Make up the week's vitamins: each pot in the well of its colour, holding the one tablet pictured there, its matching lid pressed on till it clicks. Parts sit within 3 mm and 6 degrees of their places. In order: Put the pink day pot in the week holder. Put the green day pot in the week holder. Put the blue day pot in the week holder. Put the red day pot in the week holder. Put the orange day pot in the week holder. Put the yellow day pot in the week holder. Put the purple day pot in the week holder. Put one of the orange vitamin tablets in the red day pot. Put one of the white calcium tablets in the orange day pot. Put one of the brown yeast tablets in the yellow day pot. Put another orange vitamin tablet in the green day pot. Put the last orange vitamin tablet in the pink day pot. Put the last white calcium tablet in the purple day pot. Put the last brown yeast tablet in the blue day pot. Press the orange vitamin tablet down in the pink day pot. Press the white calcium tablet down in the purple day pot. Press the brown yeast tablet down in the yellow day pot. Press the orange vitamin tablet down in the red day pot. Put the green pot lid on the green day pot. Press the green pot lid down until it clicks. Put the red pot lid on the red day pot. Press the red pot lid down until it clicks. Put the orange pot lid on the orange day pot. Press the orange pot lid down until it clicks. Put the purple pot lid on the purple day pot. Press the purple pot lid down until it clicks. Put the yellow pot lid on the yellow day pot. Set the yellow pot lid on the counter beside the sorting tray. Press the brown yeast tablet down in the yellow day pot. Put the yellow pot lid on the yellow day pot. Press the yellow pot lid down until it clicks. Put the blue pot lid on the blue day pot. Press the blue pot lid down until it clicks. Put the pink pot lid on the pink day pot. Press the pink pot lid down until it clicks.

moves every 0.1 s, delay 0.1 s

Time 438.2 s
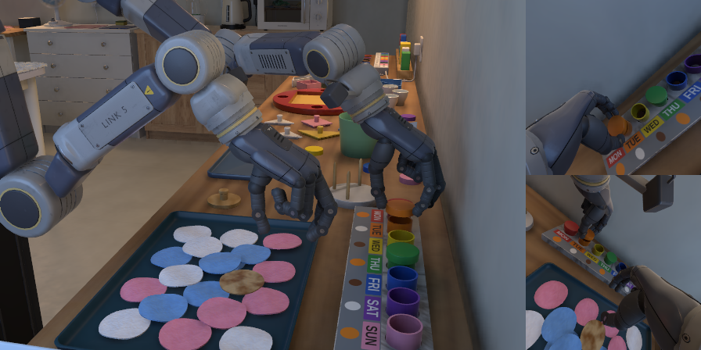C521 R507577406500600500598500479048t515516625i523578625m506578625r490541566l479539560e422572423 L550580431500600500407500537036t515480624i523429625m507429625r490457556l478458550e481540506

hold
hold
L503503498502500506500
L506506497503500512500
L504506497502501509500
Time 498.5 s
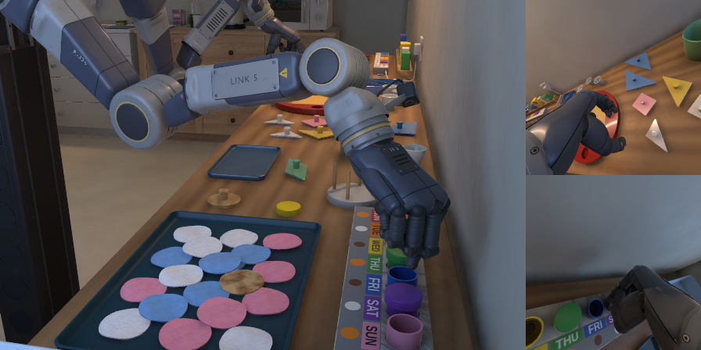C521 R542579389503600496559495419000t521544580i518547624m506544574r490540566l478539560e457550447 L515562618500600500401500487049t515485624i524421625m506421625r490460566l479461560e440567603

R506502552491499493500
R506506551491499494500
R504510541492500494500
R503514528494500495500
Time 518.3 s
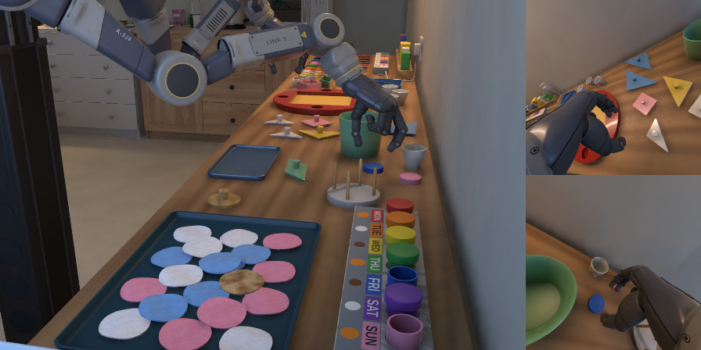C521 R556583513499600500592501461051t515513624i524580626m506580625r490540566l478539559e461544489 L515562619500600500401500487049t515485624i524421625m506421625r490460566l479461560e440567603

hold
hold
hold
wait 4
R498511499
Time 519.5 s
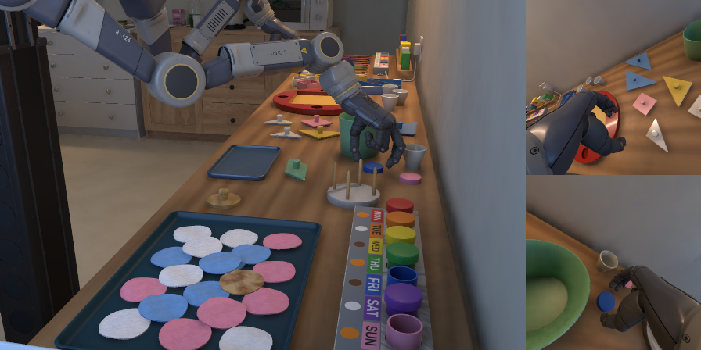C521 R556591514500600500592500461051t515513624i524580626m506580625r490540566l478539559e460545490 L515562618500600500401500487049t515485624i524421625m506421625r490460566l479461560e440567603

Ri500495500m500495500
R499500500t500504500i500494500m500495500
Rt500504500i500494500m500495500
Rt500504500i500494500m500495500
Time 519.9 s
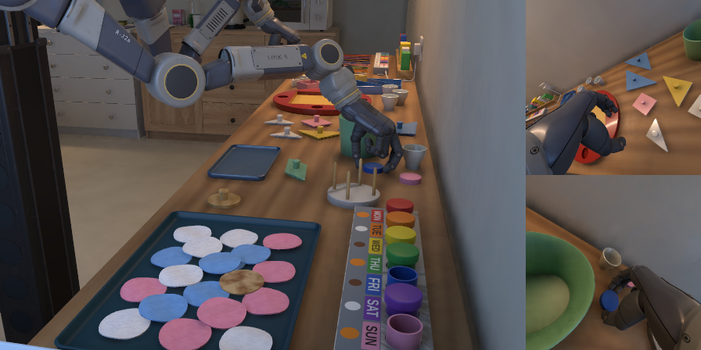C521 R556594514500600500592500461040t515518624i524574626m506574625r490540566l478539559e460545490 L515562618500600500401500487049t515485624i524421625m506421625r490460566l479461560e440567603

R498498499t500500499i500499500m500499500
R498491498t500505499i500497499m500498499
R498482496t501511498i499496498m500496498r500500497l501500498
R497473488t501514498i499494499m500494498
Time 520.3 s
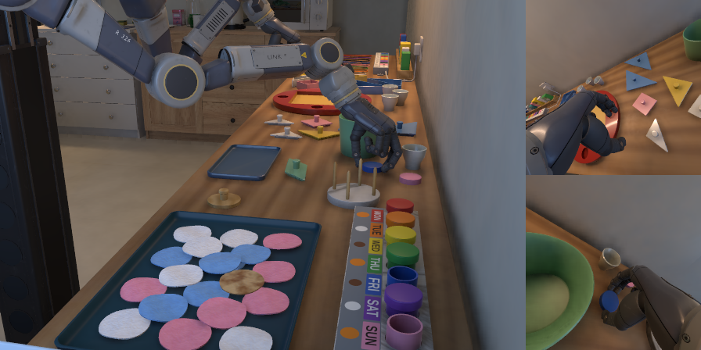C521 R556593514500600500592500461038t515518624i524571626m506571626r490540566l478539559e460545489 L515562618500600500401500487049t515485624i524421625m506421625r490460566l479461560e440567602

R496467478i499494499r500500497l501500497
R496468467t501513498r500500497
R495474458l501500498
R493482452r500500497l500500498
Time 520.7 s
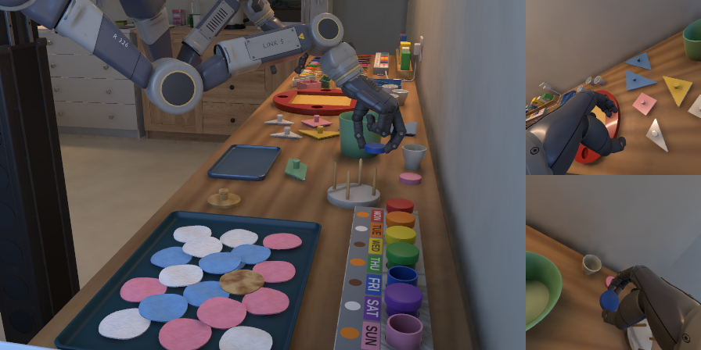C521 R555579505500600501592500461035t515520624i524571625m506571625r490540562l479539556e459548486 L515562618500600500401500487049t515485624i524421625m506421625r490460566l479461560e440567603

R493486451
R494490450r500501497l500500498
R493493449
R493496449l500501498
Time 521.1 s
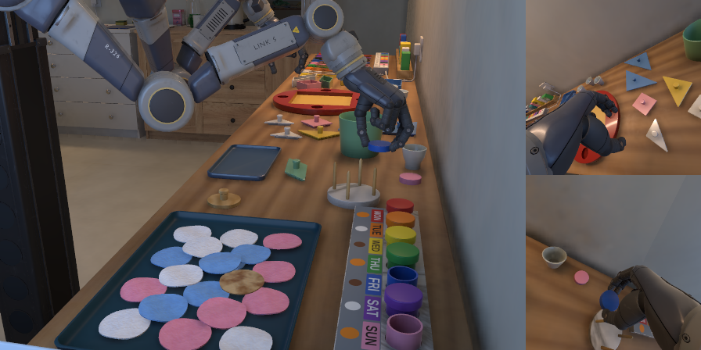C521 R552573483500600501592500461035t515520624i524571625m506571625r490540559l479540554e457553477 L515562618500600500401500487049t515485624i524421625m506421625r490460566l479461560e440567603

R493497450r499501499
R493498449
R494500449
R494501449r500501499l500501499
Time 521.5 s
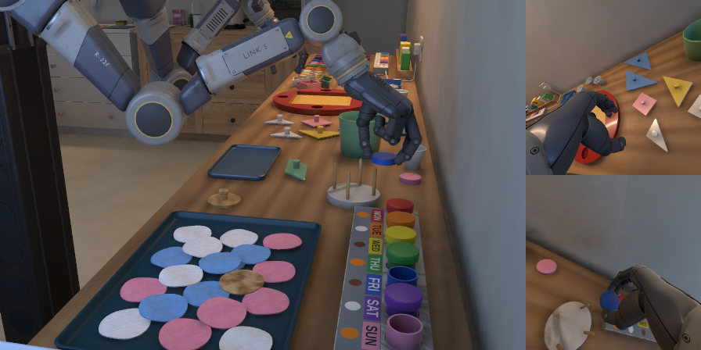C521 R549572461500600501592500461035t515521624i524571625m506571625r490541557l478541552e455556469 L515562618500600500401500487049t515485624i524421625m506421625r490460566l479461560e440567603

R493502449
R493503449
R493504449
R493504449
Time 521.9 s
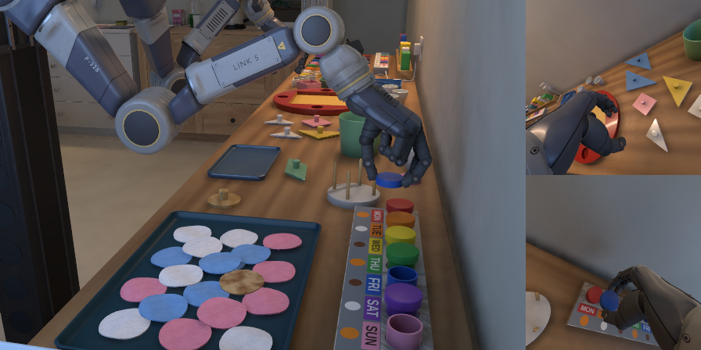C521 R547573438500600501592501461035t515521624i524571625m506571625r490542556l478541551e454556460 L515562618500600500401500487049t515485624i524421625m506421625r490460566l479461560e440567603

R493504450
R493505450
R494506450499501499500
R494508452
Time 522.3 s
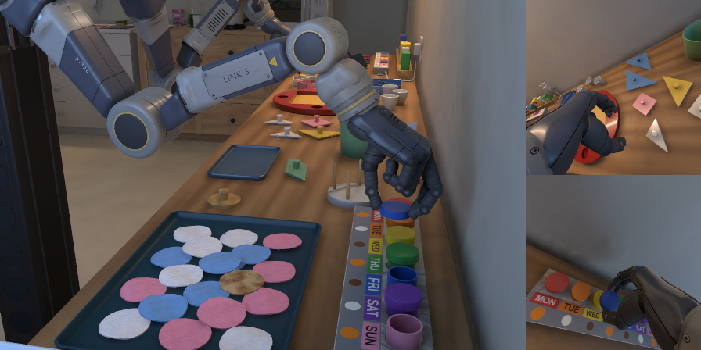C521 R544575415500600501592501461035t515521624i524571625m506571625r490542556l478541551e454554452 L515562618500600500401500487049t515485624i524421625m506421625r490460566l479461560e440567603

R494508455
R494507464500500500500
R496506476
R498503488
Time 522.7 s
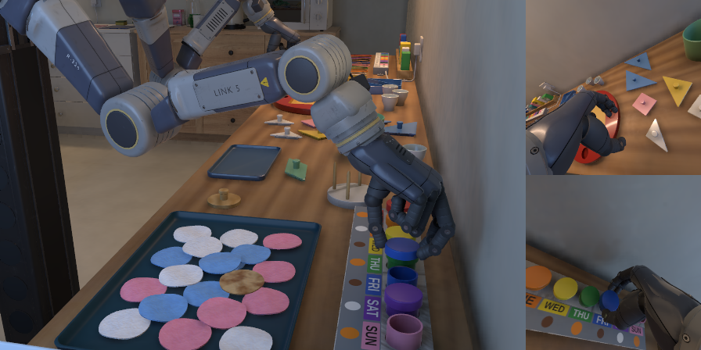C521 R542579396500600500592500461035t515521624i524571625m506571625r490542556l478541551e454551444 L515562618500600500401500487049t515485624i524421625m506421625r490460566l479461560e440567603

hold
R499499500
hold
hold
hold
